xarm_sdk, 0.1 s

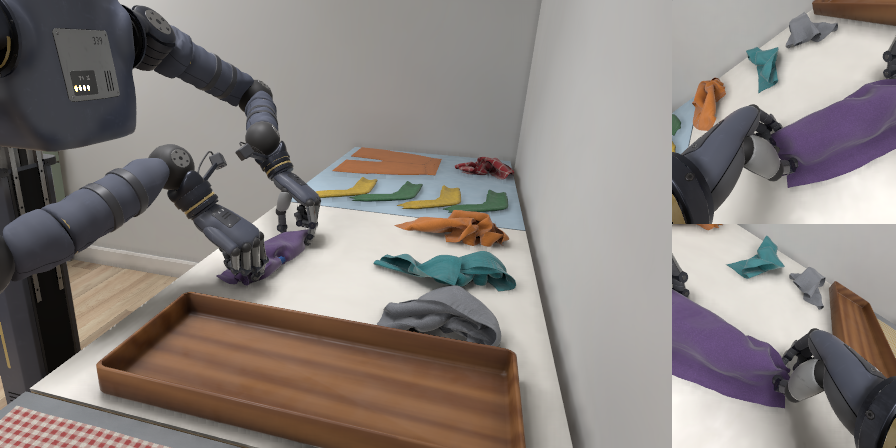R 423 -30 16, 2 17 -98, 100 -9 0, 7, tips 16 31 123, 16 62 124, 6 44 70, -10 40 62, -21 39 56. L 443 166 17, -1 -17 -98, -100 10 0, 23, tips 15 -21 125, 15 -73 126, 7 -43 74, -10 -40 63, -22 -39 59. Base. Camera 781 -744 401, -25 91 -34, 96 28 4
right.set_servo_cartesian([422.9, -29.7, 16.3, -180.0, -10.0, 84.7])
right.set_gripper_position(64)
right.move_thumb(16.1, 30.9, 122.5)
right.move_index(16.4, 62.5, 123.8)
right.move_middle(6.4, 43.6, 70.0)
right.move_ring(-10.2, 40.4, 62.4)
right.move_little(-20.9, 39.1, 56.1)
left.set_servo_cartesian([442.5, 166.5, 17.0, -179.7, -10.1, -95.6])
left.set_gripper_position(200)
left.move_thumb(15.0, -20.5, 124.5)
left.move_index(15.4, -73.2, 125.6)
left.move_middle(6.6, -43.0, 73.6)
left.move_ring(-9.7, -40.1, 63.1)
left.move_little(-21.5, -38.7, 58.9)
base.move(0.0, 0.0, 0.0)

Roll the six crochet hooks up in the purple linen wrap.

right.set_servo_cartesian([423.0, -29.8, 16.3, -180.0, -10.0, 84.7])
right.set_gripper_position(88)
right.move_thumb(15.2, 28.9, 123.5)
right.move_index(15.4, 64.0, 124.4)
right.move_middle(6.4, 43.6, 67.0)
right.move_ring(-10.1, 40.9, 59.3)
right.move_little(-20.0, 39.9, 54.2)
left.set_servo_cartesian([442.5, 166.6, 17.0, -179.7, -10.1, -95.6])
left.set_gripper_position(206)
left.move_thumb(15.1, -21.1, 124.6)
left.move_index(15.4, -73.5, 125.7)
left.move_middle(6.6, -43.0, 74.2)
left.move_ring(-9.7, -40.1, 65.5)
left.move_little(-21.4, -39.0, 59.9)
